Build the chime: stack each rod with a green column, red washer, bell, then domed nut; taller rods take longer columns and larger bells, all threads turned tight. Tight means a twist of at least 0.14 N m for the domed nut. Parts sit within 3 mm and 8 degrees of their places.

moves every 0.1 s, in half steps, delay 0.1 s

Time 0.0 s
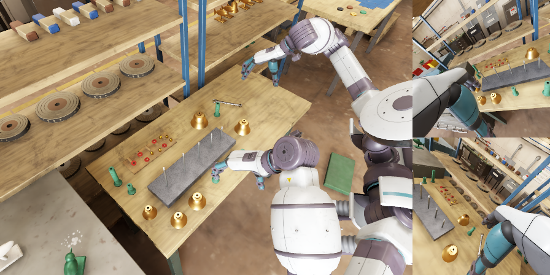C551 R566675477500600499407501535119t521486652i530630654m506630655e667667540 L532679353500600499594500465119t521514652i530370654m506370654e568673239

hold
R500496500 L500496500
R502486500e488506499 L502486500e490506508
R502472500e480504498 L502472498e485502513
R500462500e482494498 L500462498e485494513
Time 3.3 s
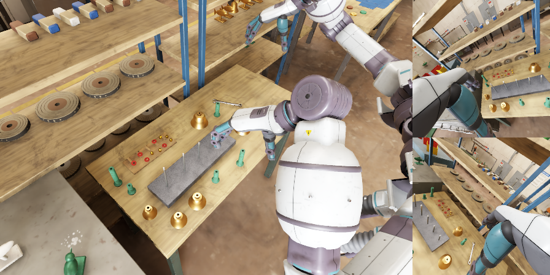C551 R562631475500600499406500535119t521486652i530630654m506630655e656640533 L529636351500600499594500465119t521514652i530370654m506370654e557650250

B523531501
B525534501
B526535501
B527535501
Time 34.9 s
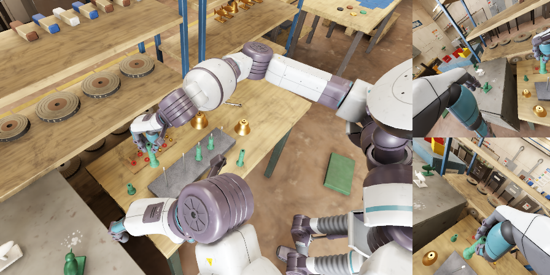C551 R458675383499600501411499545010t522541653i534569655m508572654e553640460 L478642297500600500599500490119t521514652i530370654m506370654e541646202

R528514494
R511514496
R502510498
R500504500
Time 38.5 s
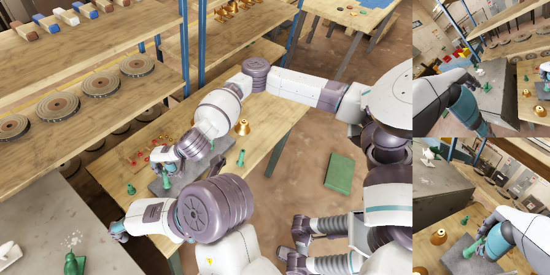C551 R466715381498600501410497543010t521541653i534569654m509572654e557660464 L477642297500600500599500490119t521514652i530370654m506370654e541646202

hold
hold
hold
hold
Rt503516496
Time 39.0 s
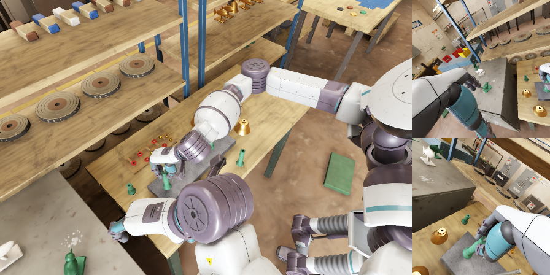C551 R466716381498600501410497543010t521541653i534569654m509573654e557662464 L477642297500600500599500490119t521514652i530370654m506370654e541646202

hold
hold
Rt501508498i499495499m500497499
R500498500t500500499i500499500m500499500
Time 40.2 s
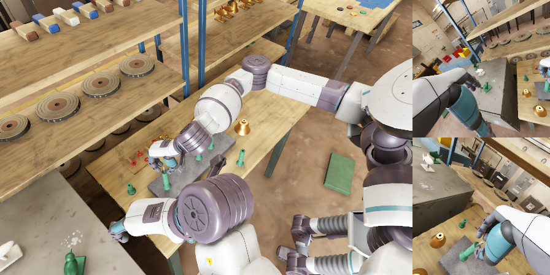C551 R465704381497600501410497543028t521532652i533579654m509581654e556657465 L477642297500600500599500490119t521514652i530370654m506370654e541646202

R464462498500498498500t500496501i500506500
R448494496500498498500t500501500
R435530498500496498500
R433548497
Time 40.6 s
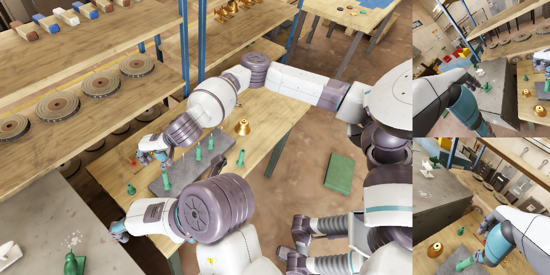C551 R457698381499600501409498541041t521527653i533588654m509588655e553652461 L478642297500600500599500490119t521514652i530370654m506370654e541646202

R445550498500498500500
R459542499500498502500
R463542500500498502500
R458548497
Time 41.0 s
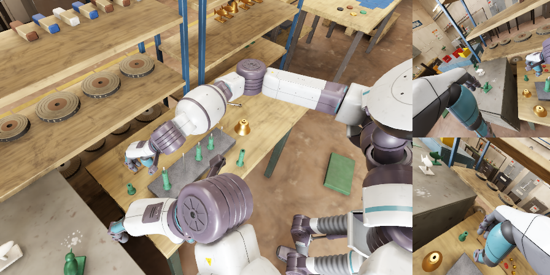C551 R446707381500600501408499539040t521528653i533588654m509588655e550656455 L477642297500600500599500490119t521514652i530370654m506370654e541646202

R444562496500496500500
R433574495
R437574498498496500500
R449560499
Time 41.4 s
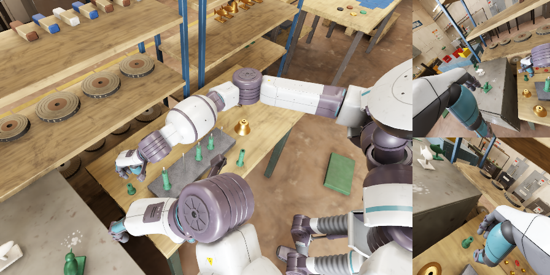C551 R434721380501600501407500537040t521528653i533588654m509588655e546661447 L477642297500600500599500490119t521514652i530370654m506370654e541646202

R467538501
R482520500
R492512498
R496508499
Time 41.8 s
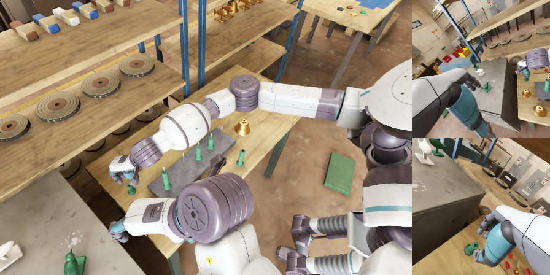C551 R428728380501600501407501537040t521528653i533588654m509588655e544665441 L478642297500600500599500490119t521514652i530370654m506370654e541646202

hold
hold
hold
hold
hold
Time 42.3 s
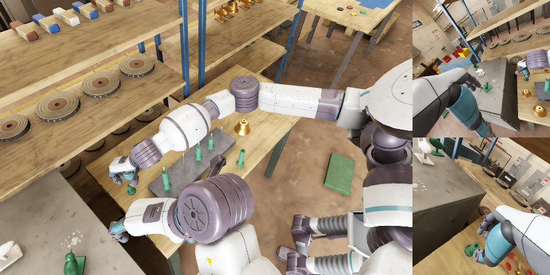C551 R427729380500600500407500537040t521528653i533588654m509588655e544666440 L477642297500600500599500490119t521514652i530370654m506370654e541646202

R500510500t500503500i500497500m500496499
R500524500t500505500i500496500m500494499
R500542500i500496500m500495500
R498550502t500504500i500496500m500496500e504532493
R500544502t500503500i500496500m500496500
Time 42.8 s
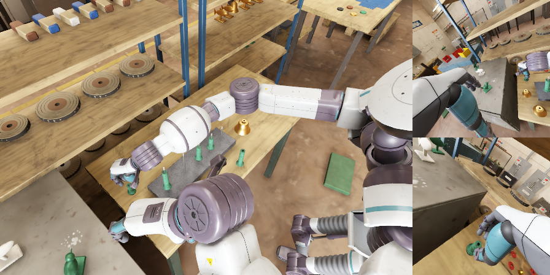C551 R427733380500600500407500537031t521532653i533585654m509583654e544668440 L478642297500600500599500490119t521514652i530370654m506370654e541646202

R500530500t500503500i500496500m500495500
R500512500t500504500i500496500m500496500
Rt500504500i500496500m500496500
Rt500504500i500496500m500495500
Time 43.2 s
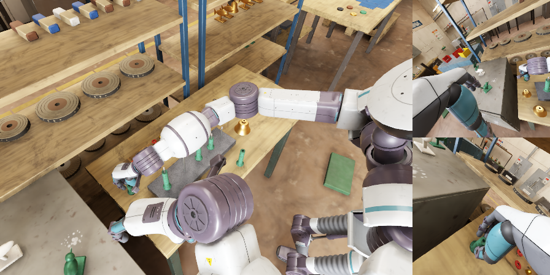C551 R427740380500600501407500537023t521535653i533580654m509578654e544672439 L477642297500600500599500490119t521514652i530370654m506370654e541646202

Rt500504500i500496500
Rt500499500i500496500m500496500
Ri500496500m501500500
Ri500495500
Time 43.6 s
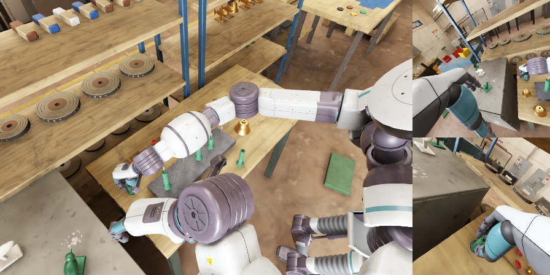C551 R427740380500600501407500537016t521538653i533575654m509574655e545672439 L478642297500600500599500490119t521514652i530370654m506370654e541646202

Ri500495500m500501500
Rt500505499i500499499m499497499
Rt501511497i499498498m499495498
Rt501509498
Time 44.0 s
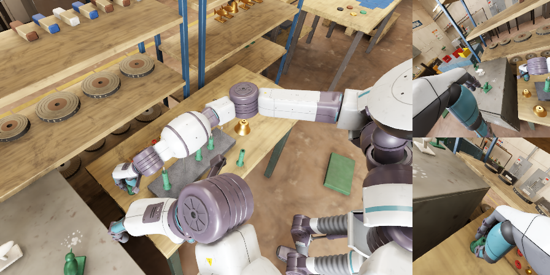C551 R427740380500600501407500537015t521537653i534571655m509574654e544672439 L477642297500600500599500490119t521514652i530370654m506370654e541646202

Rt501509498i499497499m500496498
R500498500t500510498i499495499m500494498
R500488500
R502474502
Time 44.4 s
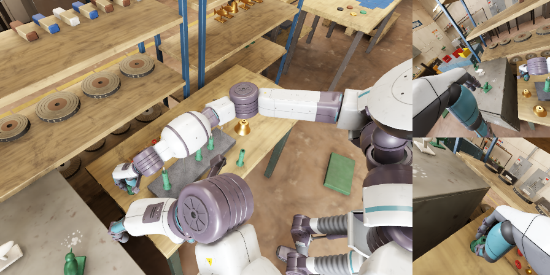C551 R427740380500600501407500537012t522540653i533572654m509573654e544672439 L477642297500600500599500490119t521514652i530370654m506370654e541646202

R510450508t500511497i499495498m500494497
R523432515
R544424530t500513496i499494498m499493497
R566430546t500515496m499492497
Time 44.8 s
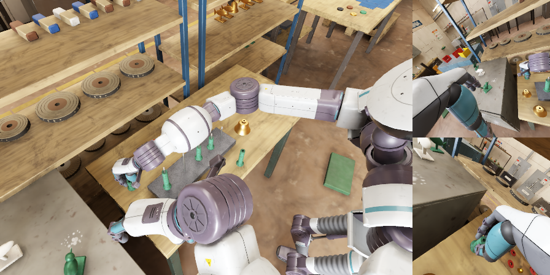C551 R429731382500600501407500537011t522540653i533571654m509572654e545668443 L477642297500600500599500490119t521514652i530370654m506370654e541646202

R578440556t500515495i499493498
R585450560
R586460562
R588464563
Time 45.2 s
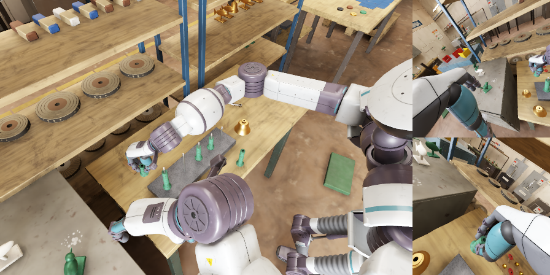C551 R445719392499600501407499537010t522541653i533571654m508572654e554662461 L477642297500600500599500490119t521514652i530370654m506370654e541646202

R590468563
R590468563
R590468563
R590468563
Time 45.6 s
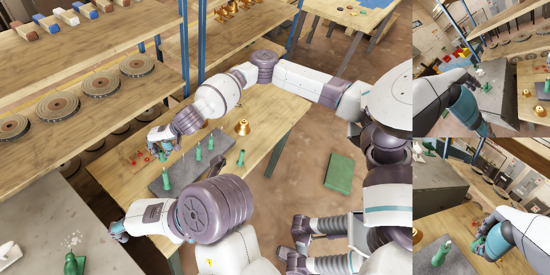C551 R463712405499600500407499537010t522541652i533571654m508572654e569658479 L477642297500600500599500490119t521514652i530370654m506370654e541646202

R588468563
R588468563t498514496m500491496
R590470563
R592472566
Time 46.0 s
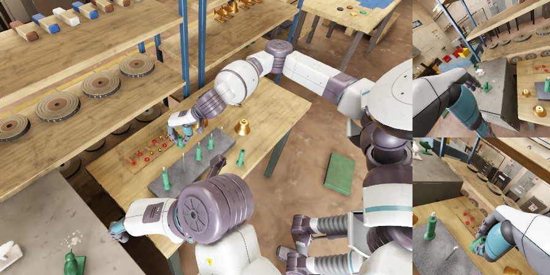C551 R482705418499600500407499537010t522541652i533571654m509572654e586655493 L477642297500600500599500490119t521514652i530370654m506370654e541646202

R592476566500500498500
R590480565
R592486564
R592492564
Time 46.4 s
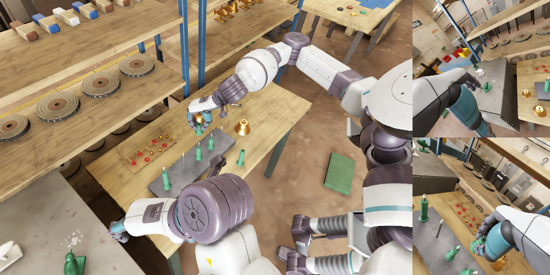C551 R501700431499600500407499537010t522541653i533570654m509572654e606653505 L477642297500600500599500490119t521514652i530370654m506370654e541646202

R590504563
R583518560
R564534545
R542542530
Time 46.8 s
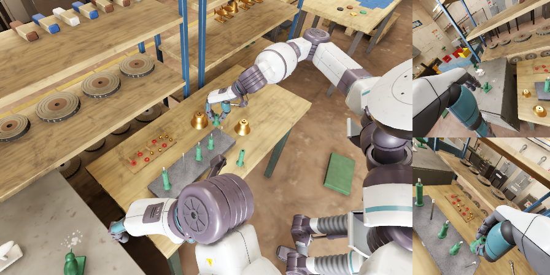C551 R520701444500600500407499537010t521541653i533570654m509572654e631653512 L478642297500600500599500490119t521514652i530370654m506370654e541646202

R519538515
R505524505500500498500
R500512498
R500504500
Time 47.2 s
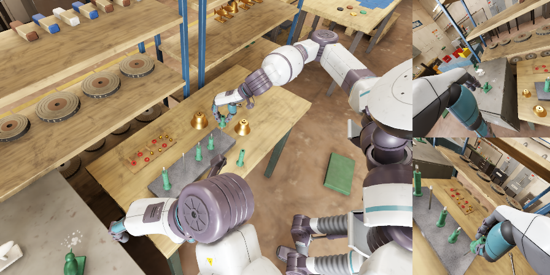C551 R526708448500600500407500537010t521541653i533570654m509572654e639655514 L477642297500600500599500490119t521514652i530370654m506370654e541646202

R502500500
hold
hold
hold
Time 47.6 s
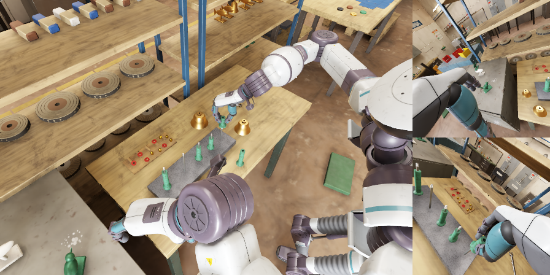C551 R526709448501600500407501537010t521541653i533570654m509572654e639655514 L478642297500600500599500490119t521514652i530370654m506370654e541646202

hold
R498500500i499495498m499491495
R498506500
R498510500
R498510500
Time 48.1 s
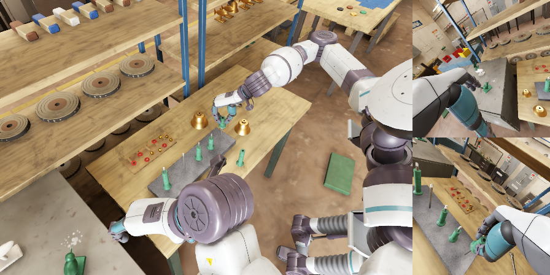C551 R526710448501600500407501537010t521541653i533570654m508572654e639655513 L477642297500600500599500490119t521514652i530370654m506370654e541646202

R498510500
R500512500e500496500
R500512500
R502514500
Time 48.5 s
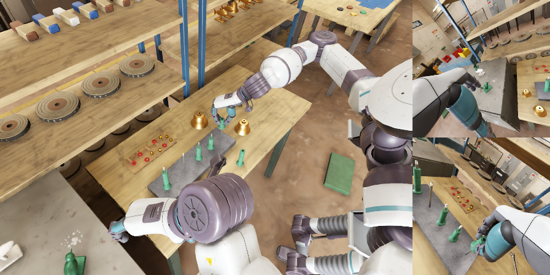C551 R526712448501600501407500537010t521541653i533570654m508572653e639655513 L477642297500600500599500490119t521514652i530370654m506370654e541646202

R500500500
hold
hold
L500498500
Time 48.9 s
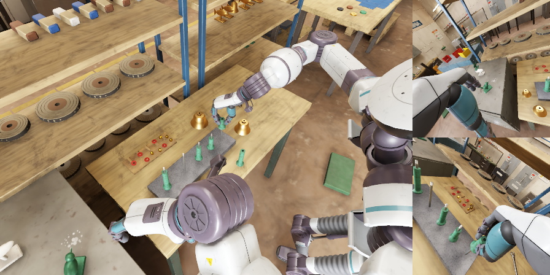C551 R526712448501600500407501537010t520541653i533570654m508572653e639655513 L477642297500600500599500490119t521514652i530370654m506370654e541646202

hold
hold
hold
R500496500
R502490500
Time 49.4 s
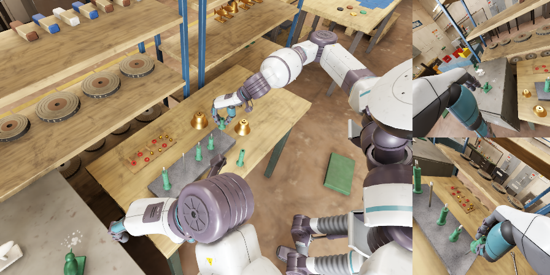C551 R526712448501600500407501537010t520541653i533570654m508572653e639655513 L477642297500600500599500490119t521514652i530370654m506370654e541646202

hold
hold
R500502500
R500508500
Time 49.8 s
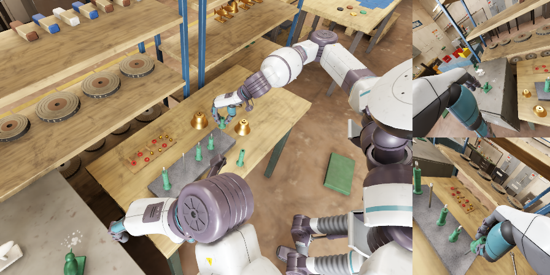C551 R526711448501600500407500537010t520541653i533570654m508572653e639655513 L477642297500600500599500490119t521514652i530370654m506370654e541646202

R500510500
R500510500
R500510500
R500508500
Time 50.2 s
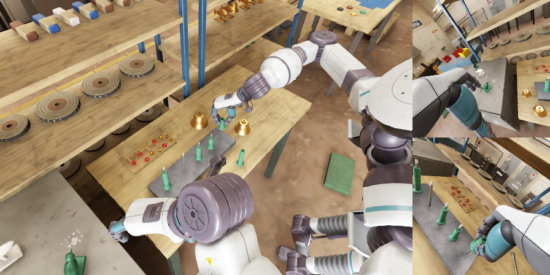C551 R526713448501600500407501537010t520541653i533570654m508572653e639656513 L477642297500600500599500490119t521514652i530370654m506370654e541646202

hold
hold
R500500500
R500504500
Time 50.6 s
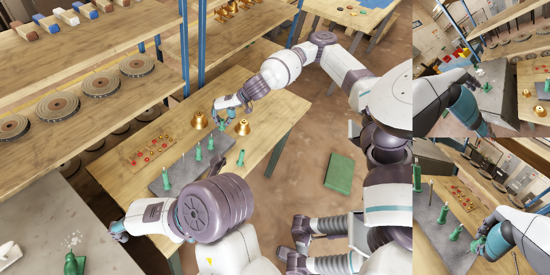C551 R526714448501600500407501537010t520541653i533570654m508572653e639656513 L477642297500600500599500490119t521514652i530370654m506370654e541646202

R500512500
R500524498502500502500
R502538498503500505500
R502550498503500507500
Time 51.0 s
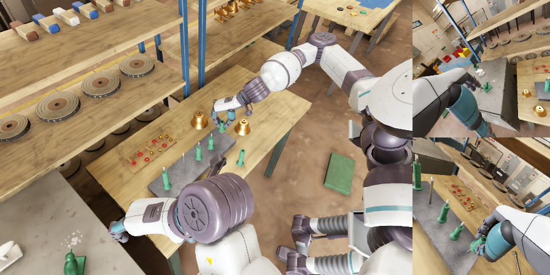C551 R526717448500600501407499537010t520541653i533570654m508572653e639657513 L477642297500600500599500490119t521514652i530370654m506370654e541646202

R502558498503500507500
R500554498
R500544500
R500530500e500504500
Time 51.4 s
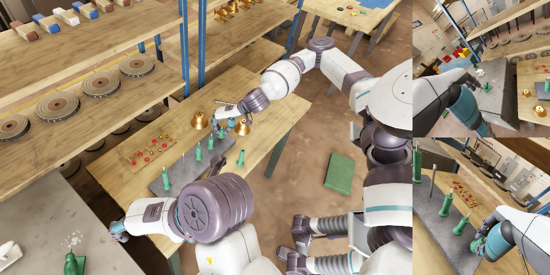C551 R526729448497600503407496536010t520541653i533570654m508572653e640662513 L477642297500600500599500490119t521514652i530370654m506370654e541646202

R500520500
hold
Rt501515495m500492497
hold
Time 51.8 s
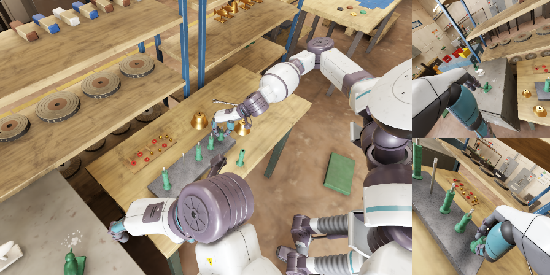C551 R526733448497600503407496537010t521541653i533570654m508572654e640663513 L477642297500600500599500490119t521514652i530370654m506370654e541646202

hold
Rt500508498i499498499m500496498
Rt499500500i500499500m500500499
Rt500499500i500501500m500501500
hold
R500492500t500499500i500501500m500501500
R500478500i500501500
